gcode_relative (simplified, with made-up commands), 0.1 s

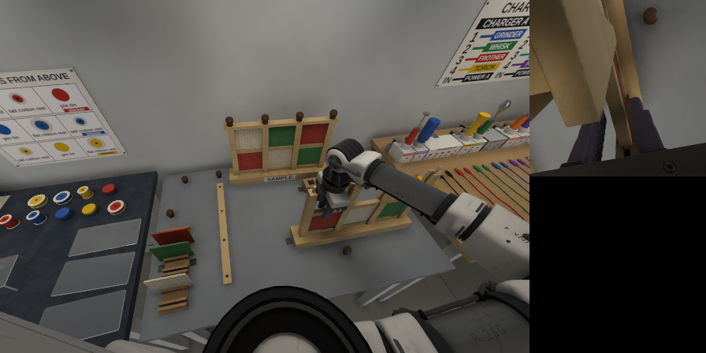R 645 -70 898, 0 1 -100, -90 -43 -1, 28. Base. Head 14 48. Camera 247 19 1454, 65 16 -74, 24 -97 0

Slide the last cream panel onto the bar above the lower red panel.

G91 G1 X0.0 Y0.0 Z8.0
